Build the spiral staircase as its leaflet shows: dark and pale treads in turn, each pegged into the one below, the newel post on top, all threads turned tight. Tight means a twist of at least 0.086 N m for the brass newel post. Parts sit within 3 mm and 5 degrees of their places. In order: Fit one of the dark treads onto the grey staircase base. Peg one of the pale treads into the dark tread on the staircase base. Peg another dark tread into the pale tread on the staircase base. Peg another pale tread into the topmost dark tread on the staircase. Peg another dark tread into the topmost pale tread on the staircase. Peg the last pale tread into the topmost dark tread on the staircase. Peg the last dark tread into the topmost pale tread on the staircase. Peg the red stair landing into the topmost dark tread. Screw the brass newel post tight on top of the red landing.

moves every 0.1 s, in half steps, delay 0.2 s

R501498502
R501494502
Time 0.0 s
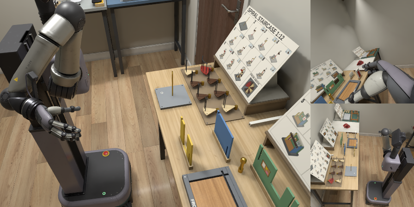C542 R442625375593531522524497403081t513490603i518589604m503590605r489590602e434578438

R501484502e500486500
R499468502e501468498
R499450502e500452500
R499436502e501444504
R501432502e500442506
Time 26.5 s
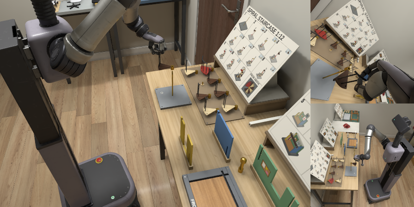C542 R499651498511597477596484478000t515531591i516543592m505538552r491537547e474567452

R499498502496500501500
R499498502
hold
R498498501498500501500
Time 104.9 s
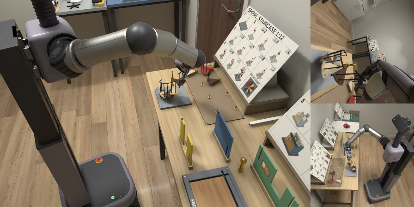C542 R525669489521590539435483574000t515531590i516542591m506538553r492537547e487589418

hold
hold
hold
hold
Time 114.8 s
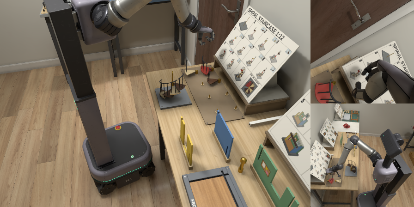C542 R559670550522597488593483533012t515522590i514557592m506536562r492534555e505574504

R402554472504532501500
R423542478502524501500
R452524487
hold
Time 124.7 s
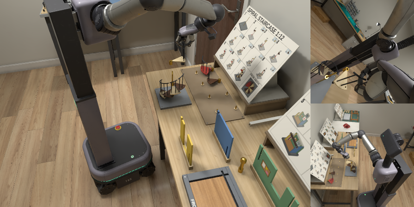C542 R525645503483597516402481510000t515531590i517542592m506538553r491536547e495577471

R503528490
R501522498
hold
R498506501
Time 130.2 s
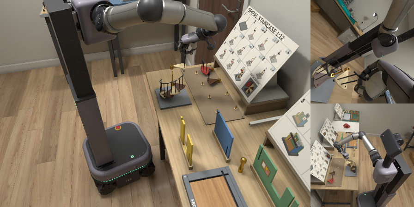C542 R527651500486597520404481522000t515531590i516542591m506538553r491536547e494585463

R497498497502500499500
hold
R498498499
R498500499502500501500
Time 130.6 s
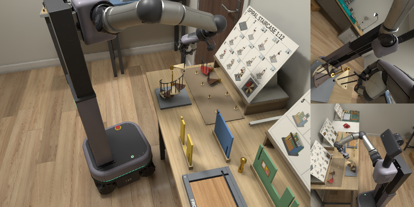C542 R527651499486597521404482521000t515531590i516542591m506538553r491536547e494585463

hold
hold
R499498502
hold
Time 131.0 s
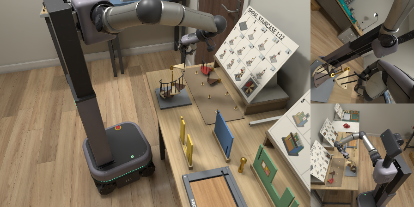C542 R527651499486597522404481521000t515531590i516542591m506538553r491536547e493586462

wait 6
R498498501501500498500
hold
R498498499499500496500
hold
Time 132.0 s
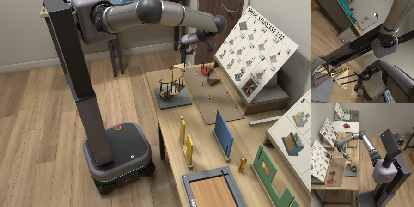C542 R527651499486597522404482521000t515531590i516542591m506538553r491536547e493586462

hold
hold
R498498501
hold
hold
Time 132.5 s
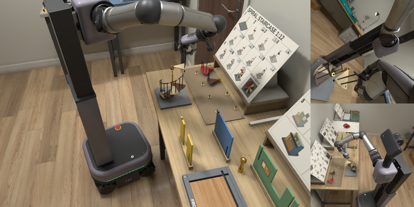C542 R527651498488597522404483521000t515531590i516542591m506538553r491536547e493586461

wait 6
R499502502
R501508502
R502514501
R500518500
R499520502
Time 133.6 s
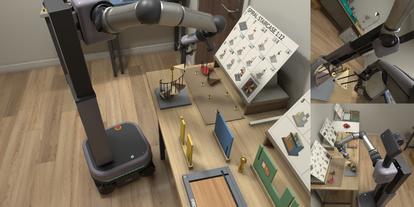C542 R527652498488597522404483521000t515531590i516542591m506538553r491536547e493586461

R499518502
R499512502
hold
R498502501
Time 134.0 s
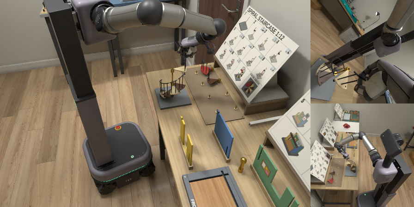C542 R528655498488597522404483521000t515531590i516542591m506538553r491536547e494587462

hold
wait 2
R497504503501498498500
R497512503502496499500
R496530501502500499500
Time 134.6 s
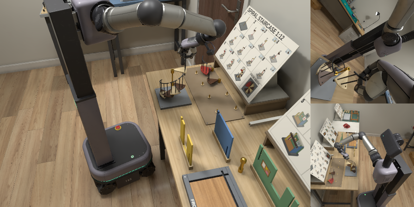C542 R528656498488597522404483521000t515531590i516542591m506538553r491536547e494587462

R497544497502508501500e502530486
R498554493500514500500e500542479
R499556491500518500500
R500546494t499505498
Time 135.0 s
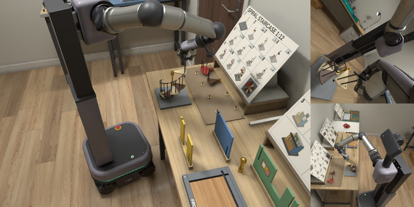C542 R527659498488597523404484521000t515531590i516542591m506538553r491536547e495589461

R499534496
hold
hold
hold
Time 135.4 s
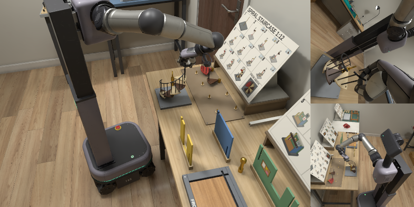C542 R527667497490597524406483528000t514531590i516542591m506538553r491536547e495594459

hold
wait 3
R499500502498504501500
R499500502496508501500e498512493
R502504501497508503500
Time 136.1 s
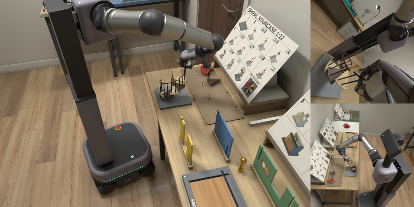C542 R527669497490597524406483529000t514531590i516542591m506538553r491536547e495595459

R502506501499504504500e502522494
R502508501e504516499
R500508500e504510501
R500506500
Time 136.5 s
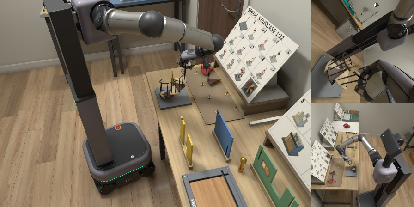C542 R528669497490597523407483532000t514531591i516542591m506538553r491536547e495596458

R498506499
hold
R498502501
hold
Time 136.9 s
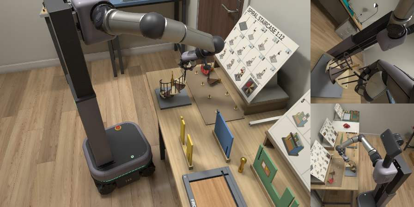C542 R528670497489597523407482532000t514531591i516542591m506538553r491536547e495598459

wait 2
Rt501502499i501498499
Rt501500500i500500501
Rt500498500i500502500
Rt500497500i500503500
Rt499496500i499504500
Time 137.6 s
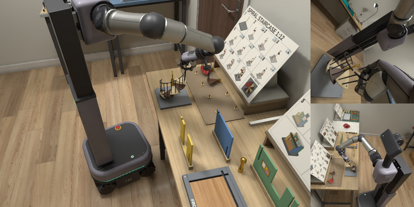C542 R528671497489597523407482532000t514531590i516542592m506538553r491536547e496598459

Rt499492500i498510500m500499502r500499502
Rt500492500i498512500m500500505r500499504
Rt501496500m500500506r500499504
Rm500500505r500499505
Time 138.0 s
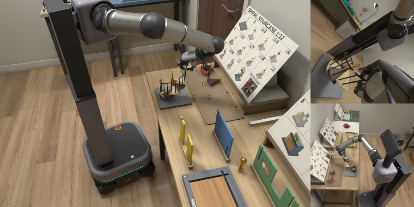C542 R528671497489597523407482532004t513526590i515548592m506537553r491536547e496598459

Rm499500504
R499490502m499500503r501499504
R499472502
R498454501500492500500
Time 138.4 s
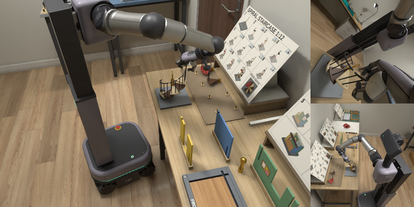C542 R528671497489597523407482532013t514522590i514557592m506537560r491535553e496598459

R495444503500480500500m500500501
R494450505498462499500
R494468506498444501500
R496484507496432501500
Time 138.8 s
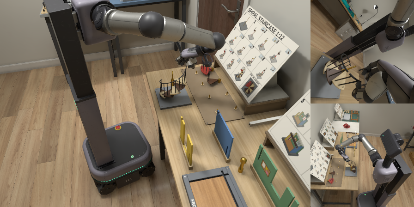C542 R528666496488597523406482529013t514522590i514557592m505537562r492534556e494596458

R498494508498426501500
R500498508498424499500
R500498508498424499500
R499498510496424499500
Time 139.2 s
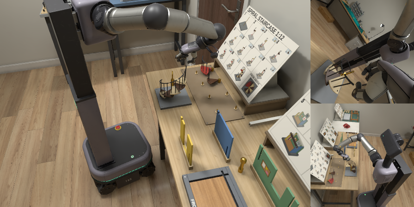C542 R527662497482597516402482497013t514522590i514557592m505537562r492534556e499592465

R503498511496424499500
R505498512496424499500
R507498512499424498500e514470548
R509498513499424498500e509464551
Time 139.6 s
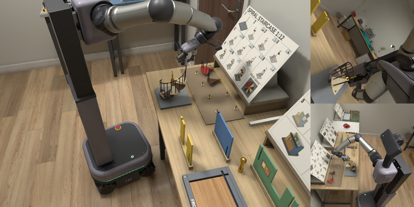C542 R527662498477597506411482458013t514522590i514557592m505537562r492534556e503588473

R510498514499424498500e506464548
R512498514499424498500
R516498515499424498500
R518498516499424496500
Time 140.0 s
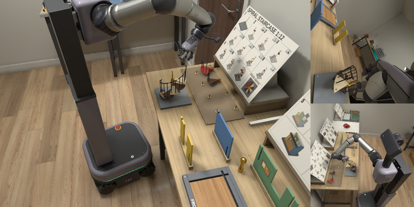C542 R529662499478597496436482426013t514522590i514557592m505537562r492534556e505583480

R520498517499424496500
R521498519499424496500
R523500520499424498500
R525500520501424496500
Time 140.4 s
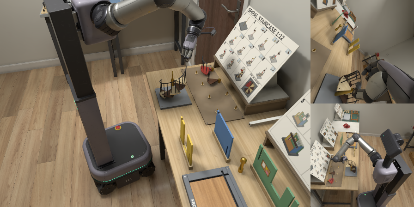C542 R532662501483598487471483406013t514522590i514557592m505537562r492534556e505580485

R527502521501424496500
R529504521501424496500
R530510524501424498500
R532514525501424498500
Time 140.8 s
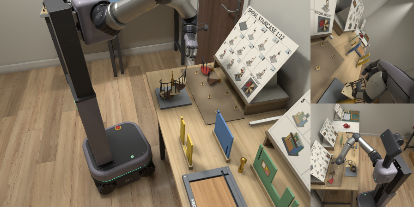C542 R536662504491598482511483402013t514522590i514557592m505537562r492534556e504577486

R534518525501424498500
R538524526501424496500
R540528527503424497500
R541532529503422497500
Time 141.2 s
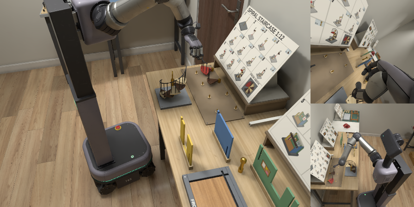C542 R542664507500598480550483415013t514522590i514557592m505537562r492534556e503576486

R541538529502422499500
R545542531502424499500e505524476
R547548531502424499500
R551552532504424499500
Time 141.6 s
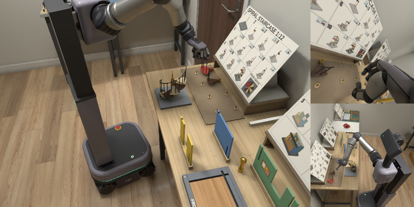C542 R549669512509598484580483442013t514522590i514557592m505537562r492534556e503577484

R553556533504424499500
R545552531504432499500
R539544524502444499500
R524532516502462499500
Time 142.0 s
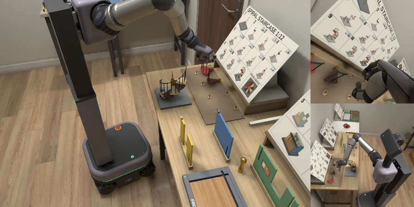C542 R557677517514598490597484479013t514522590i514557592m505537562r492534556e504582481

R514518509
hold
hold
R499498502500498500500
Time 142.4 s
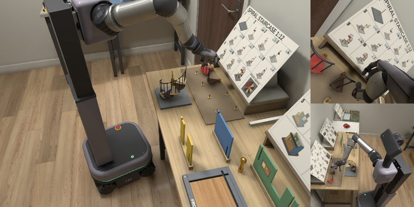C542 R562683520517599495599484504013t514522590i514557592m505537562r492534556e506587479

hold
hold
hold
R498508501
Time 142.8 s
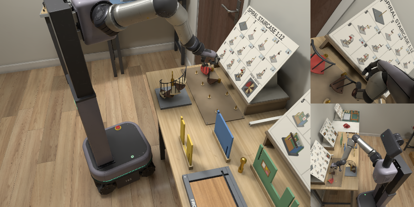C542 R563684520517599496598484506013t514522590i514557592m505537562r492534556e506587479

R498516501
R499528502500502500500
R499534502
R499536502
R499532502
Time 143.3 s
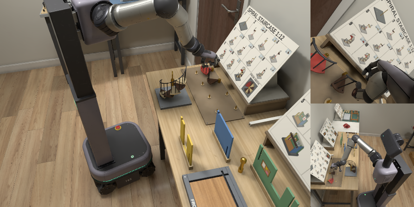C542 R562686520517599496598484506013t514522590i514557592m505537562r492534556e507588480

hold
hold
R498502501
hold
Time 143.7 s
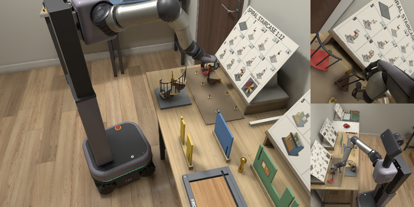C542 R563691520516599496599484505013t514522590i514557592m505537562r492534556e509592481

hold
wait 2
Rt500505500i500495500
hold
Ri501495500
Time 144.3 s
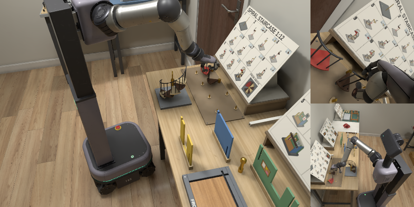C542 R563692520517599496599484505012t514522590i514557592m505537562r492534556e509593481

Ri501495500
Ri500495500
Rt500501500i500495500
Rt500502500i500495500
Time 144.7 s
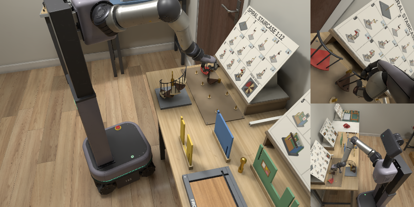C542 R563692520517599496599484505004t514527590i515551592m505537562r492534556e509593481

Rt501503500i501495499
Rt500504500i501495499
Rt500504500
Rt500504500i499500500
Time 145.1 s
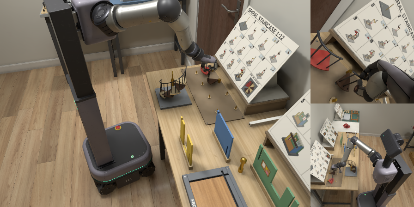C542 R563692520517599496599484505000t515529590i516545592m505537562r492534556e509593481

Rt500501499i500498499
Rt501503497i501496497m500500498r500500498
Ri501495497m500500497
Rt501504498i501495497r500500497
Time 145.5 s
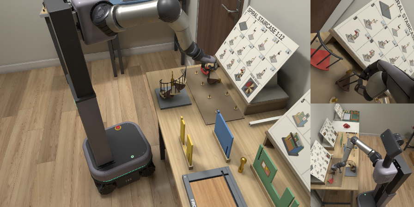C542 R563692520517599496599484505000t514531591i516544592m505537562r492534556e509593481

Rm500500497
Ri501496498r500500498
Rm500500497r500500498
Rr500500498
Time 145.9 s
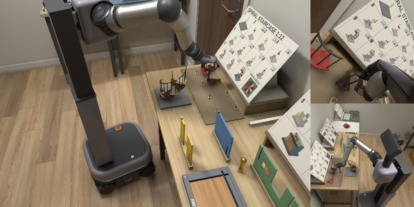C542 R563692520517599496599484505000t515531590i516543591m505537558r492534552e509593481

hold
R498494499m500500498r500500498
R498488499e495498490
R498478501
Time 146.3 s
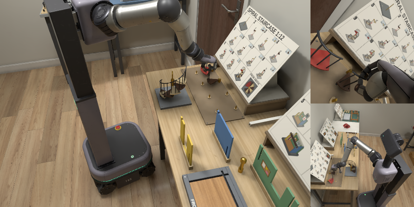C542 R563692520517599496599484505000t515531590i517543591m505537556r492534550e509593481

R498466501m500501498r500501498
R498458501
R498456501
R498462501
